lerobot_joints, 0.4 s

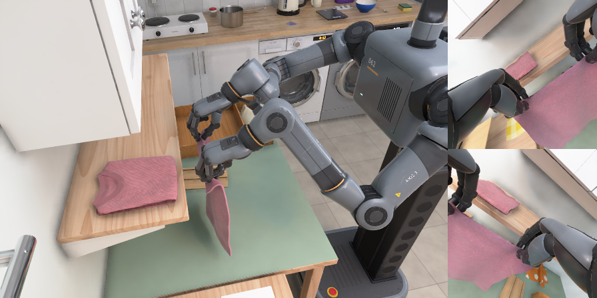R joints 58 32 -49 104 21 -86 66, 652 -7 1152, 26 4 -97, 97 1 26, 0, tips 18 42 122, 25 59 124, 6 57 123, -14 43 56. L joints 34 15 -13 111 5 -91 27, 646 157 1150, 25 -4 -97, -97 -2 -25, 1, tips 17 -39 123, 24 -58 125, 6 -57 124, -14 -43 56. Torso joints 737. Base. Camera 686 715 1699, -10 -76 -64, -98 17 -5
{"right_j1.pos": 57.6, "right_j2.pos": 31.8, "right_j3.pos": -49.3, "right_j4.pos": 104.3, "right_j5.pos": 20.5, "right_j6.pos": -85.7, "right_j7.pos": 65.6, "right_grip.pos": 0, "right_thumb_x.pos": 17.5, "right_thumb_y.pos": 41.7, "right_thumb_z.pos": 121.6, "right_index_x.pos": 24.6, "right_index_y.pos": 59.0, "right_index_z.pos": 124.2, "right_middle_x.pos": 5.6, "right_middle_y.pos": 56.6, "right_middle_z.pos": 123.4, "right_ring_x.pos": -13.5, "right_ring_y.pos": 42.6, "right_ring_z.pos": 56.4, "left_j1.pos": 34.3, "left_j2.pos": 14.6, "left_j3.pos": -13.3, "left_j4.pos": 110.6, "left_j5.pos": 4.9, "left_j6.pos": -90.7, "left_j7.pos": 27.5, "left_grip.pos": 2, "left_thumb_x.pos": 17.5, "left_thumb_y.pos": -39.2, "left_thumb_z.pos": 122.8, "left_index_x.pos": 24.5, "left_index_y.pos": -57.8, "left_index_z.pos": 124.6, "left_middle_x.pos": 5.6, "left_middle_y.pos": -56.6, "left_middle_z.pos": 123.7, "left_ring_x.pos": -13.6, "left_ring_y.pos": -42.7, "left_ring_z.pos": 56.3, "t1.pos": 737.1, "forward.pos": 0.0, "left.pos": 0.0, "turn_left.pos": 0.0}

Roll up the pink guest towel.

{"right_j1.pos": 56.4, "right_j2.pos": 32.1, "right_j3.pos": -49.1, "right_j4.pos": 107.3, "right_j5.pos": 20.0, "right_j6.pos": -88.1, "right_j7.pos": 66.6, "right_grip.pos": 0, "right_thumb_x.pos": 18.5, "right_thumb_y.pos": 55.4, "right_thumb_z.pos": 115.7, "right_index_x.pos": 23.7, "right_index_y.pos": 50.7, "right_index_z.pos": 121.0, "right_middle_x.pos": 5.6, "right_middle_y.pos": 50.6, "right_middle_z.pos": 121.0, "right_ring_x.pos": -13.4, "right_ring_y.pos": 42.6, "right_ring_z.pos": 56.3, "left_j1.pos": 32.7, "left_j2.pos": 14.5, "left_j3.pos": -13.6, "left_j4.pos": 113.3, "left_j5.pos": 4.5, "left_j6.pos": -92.3, "left_j7.pos": 27.5, "left_grip.pos": 0, "left_thumb_x.pos": 19.4, "left_thumb_y.pos": -55.7, "left_thumb_z.pos": 116.6, "left_index_x.pos": 23.5, "left_index_y.pos": -48.6, "left_index_z.pos": 121.0, "left_middle_x.pos": 5.6, "left_middle_y.pos": -49.6, "left_middle_z.pos": 120.5, "left_ring_x.pos": -13.4, "left_ring_y.pos": -42.8, "left_ring_z.pos": 56.2, "t1.pos": 737.0, "forward.pos": 0.0, "left.pos": 0.0, "turn_left.pos": 0.0}
